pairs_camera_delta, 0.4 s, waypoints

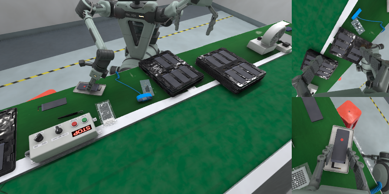R -305 -66 840, -51 49 70, 16 -75 65, 47. L 195 -276 641, -2 66 76, -96 -22 16, 116. Camera 631, 2 -65 -76

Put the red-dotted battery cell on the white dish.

R: position x=+0 y=+6 z=+6 rotation rx=-0.1 ry=-0.5 rz=-0.5 grip=+15 | L: position x=+0 y=+0 z=+0
